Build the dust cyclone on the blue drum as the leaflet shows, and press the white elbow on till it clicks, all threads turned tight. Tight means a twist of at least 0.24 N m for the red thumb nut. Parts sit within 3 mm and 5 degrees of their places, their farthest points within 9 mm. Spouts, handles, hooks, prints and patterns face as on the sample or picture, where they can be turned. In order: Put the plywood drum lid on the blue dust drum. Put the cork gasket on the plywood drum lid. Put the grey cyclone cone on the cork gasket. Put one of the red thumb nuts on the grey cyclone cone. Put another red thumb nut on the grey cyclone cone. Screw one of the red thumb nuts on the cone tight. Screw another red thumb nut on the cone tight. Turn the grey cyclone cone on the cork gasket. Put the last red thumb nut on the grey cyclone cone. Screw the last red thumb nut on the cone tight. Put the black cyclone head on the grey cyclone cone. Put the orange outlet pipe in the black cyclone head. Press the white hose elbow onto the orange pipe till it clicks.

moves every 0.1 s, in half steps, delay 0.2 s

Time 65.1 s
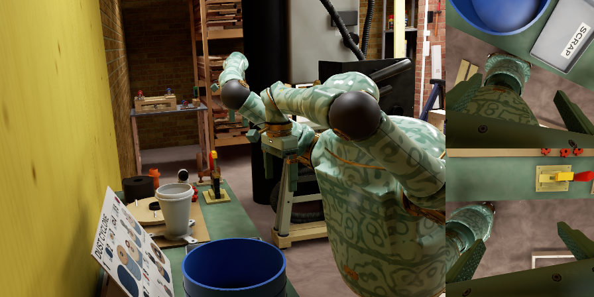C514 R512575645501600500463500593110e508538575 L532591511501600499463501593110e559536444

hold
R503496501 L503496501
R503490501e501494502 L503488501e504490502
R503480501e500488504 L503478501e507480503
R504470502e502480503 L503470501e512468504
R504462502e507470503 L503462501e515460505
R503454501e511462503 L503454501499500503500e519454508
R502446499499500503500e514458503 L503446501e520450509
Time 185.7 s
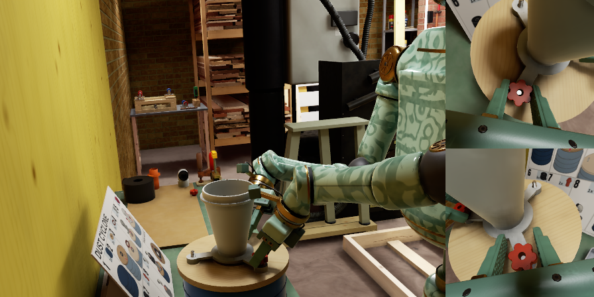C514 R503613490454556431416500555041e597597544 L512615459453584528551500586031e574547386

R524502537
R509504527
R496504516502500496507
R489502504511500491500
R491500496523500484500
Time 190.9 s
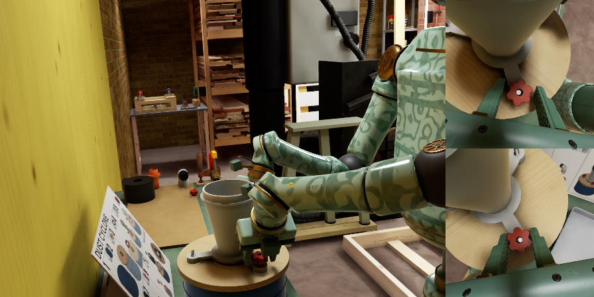C514 R506613496464585461427500568032e588594544 L513614460486585551596501526045e573545386

L499500498503426501500e500496496
L499500498502424499500e505520501
L496500498500424500500
L496498498501436502500
L497498499501450502500
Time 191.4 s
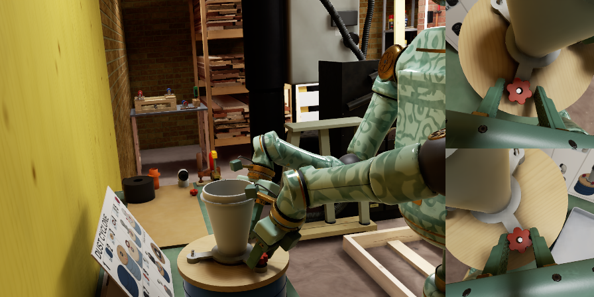C514 R506613496464585461427500568032e588594544 L513615459458585532560500580045e574545386

L500500500500470500500
hold
L500500500500498500500
hold
hold
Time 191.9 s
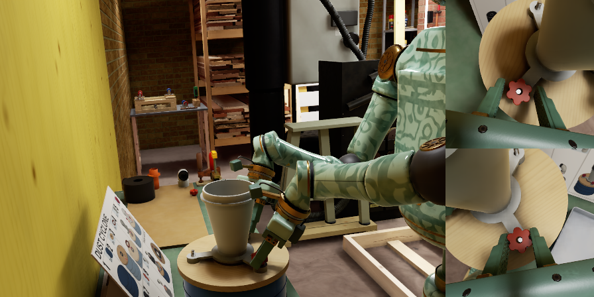C514 R506613496464585461427500568032e588594544 L512615459450585518533500594045e573547388

hold
hold
L504498500
hold
L503498501
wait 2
L500500500500500500482
hold
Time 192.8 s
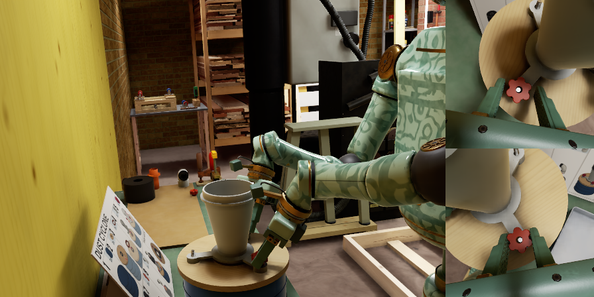C514 R506613496464585461427500568032e588594544 L513614459450585518534500594045e573547388

R500500500500502500500
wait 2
L502498503500500500494
L500498504500504500500
L500498504500516500500
L500496504500530500500
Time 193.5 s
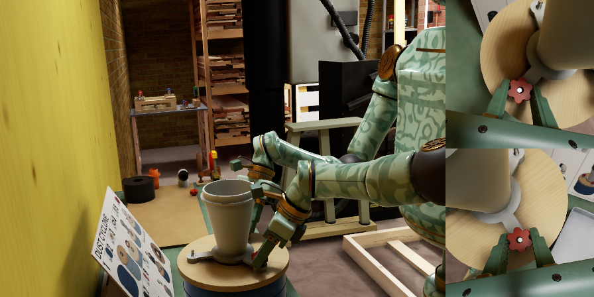C514 R506613496464585461427500568032e588594544 L513614459450585517533500594032e573547388

L500496504500542500500
L500496504500550500500
L501498506499554498500
L501496506500550500500
L501496506500538500500
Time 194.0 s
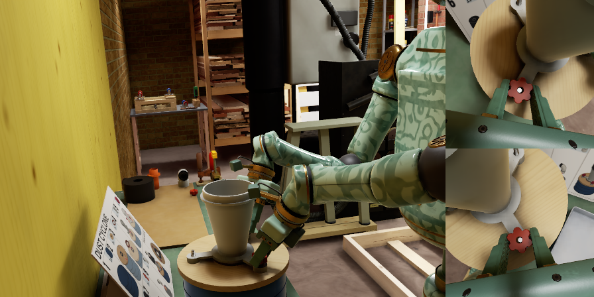C514 R506613496464585461427500568032e588594544 L513614459459585533563500578032e574543384

L501496506500526500500
hold
hold
hold
L501496506501512502500
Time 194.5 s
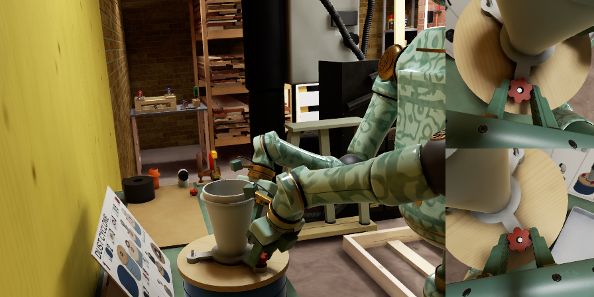C514 R506613496463585461427500569032e588594544 L513614459468585542579500561032e574542384

L501496506500522500500
L501496506500528500500
L504496507502530499500
L504496507503526501500
R498500501 L504496507501520502500e498502504
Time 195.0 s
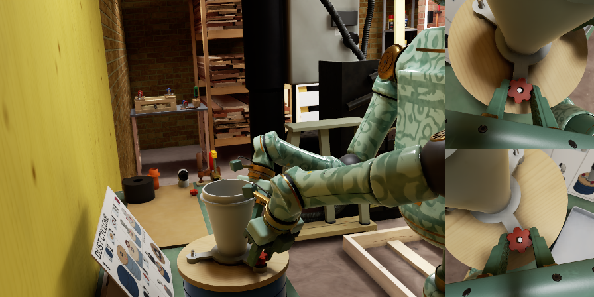C514 R506613496463585462427500569032e588594544 L513614459474585545587500549032e574543384

L504496507500514500500e496498505
Le498498504
hold
hold
R498500501500502500519 L503496505500506500519
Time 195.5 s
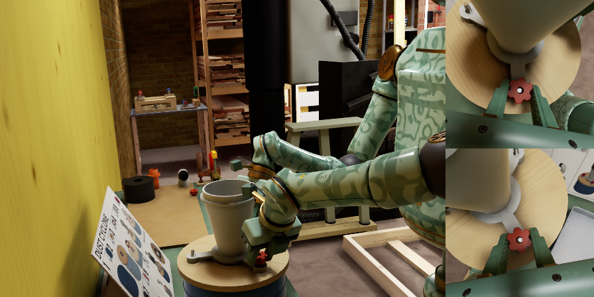C514 R506613496463585462427500569032e588594544 L513614459479585548591500541031e574543385

hold
R500500500500500500500
L503500501500502500500
R503498501 L502500499
R505490504e504502495 L503494493
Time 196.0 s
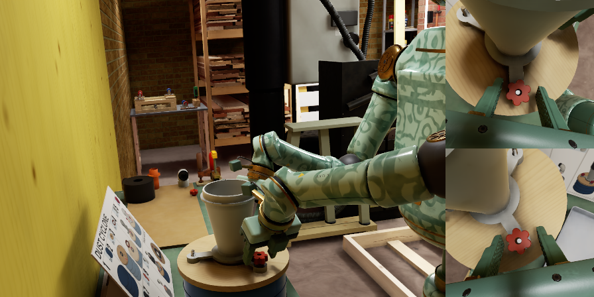C514 R505614496463585462428500569051e588594543 L513614460480585549592500539050e574544385

R508476509 L505484490
R514452515 L509466483
R519430519 L512454477
R520412518 L511452472
R516404516 L511458475
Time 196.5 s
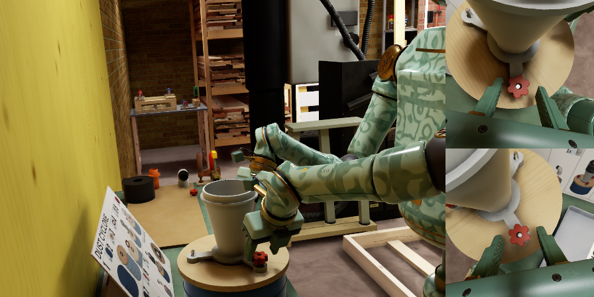C514 R508604499463585462428500569051e587593543 L515608456480585549592500539050e575540381

R512412512e461480493 L509470483
R508430509e463480497 L505480490
R505450504e470482509
R502470503e476484519
R501486502
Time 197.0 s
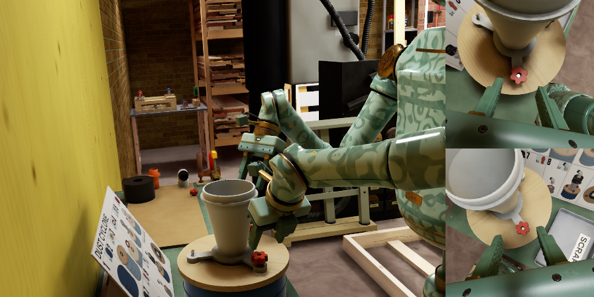C514 R511585502463585462428499569051e579589544 L516601452480585549592500538050e578536376

hold
R502498499
hold
hold
R500498500e488486542
Re478470583
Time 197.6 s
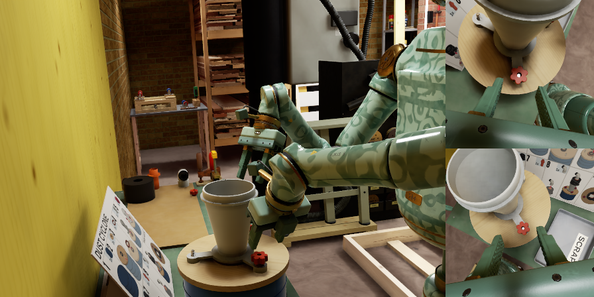C514 R511583502463585462428500569051e577588546 L516601452480585549592500538050e578536376

Re473458598
Re474452593
Re473444586
Re476436580
R501498502e477432570
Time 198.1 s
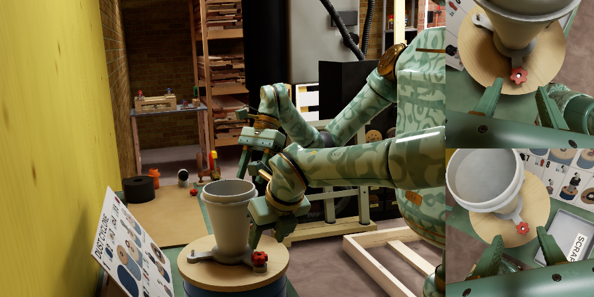C514 R511583502463585462428499569051e571577568 L516601452480585549592500538050e578536376

Re477430563
R501498502e479428555
Re481430546
R499498503e489452528
Re496480512
